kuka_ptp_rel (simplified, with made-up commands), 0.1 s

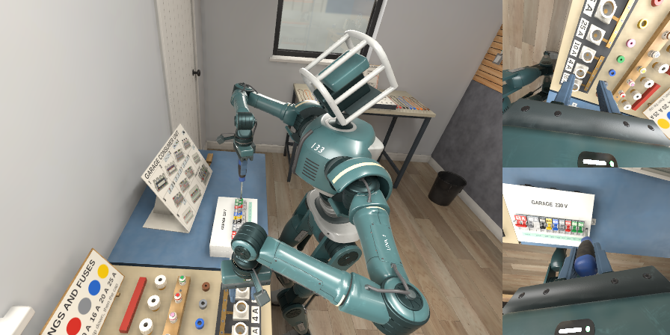R joints 100 40 -88 127 -79 92 79, 329 -113 229, 0 1 -100, 14 -99 -1, 29. L joints 75 78 -68 113 -91 97 -56, 392 377 196, 2 0 -100, 100 -1 2, 42. Torso joints 453. Base. Camera 473 730 847, -17 -80 -58, -98 17 6

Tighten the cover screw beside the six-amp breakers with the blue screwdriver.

R: PTP_REL {A1 2.10, A2 0.13, A3 -1.63, A4 0.06, A5 0.95, A6 -1.09, A7 12.30}
R: GRIP(0.2)
L: PTP_REL {A1 0.30, A2 -0.05, A3 0.19, A4 -0.01, A5 0.22, A6 0.43, A7 0.06}
SET_torso({t1 -2.6})
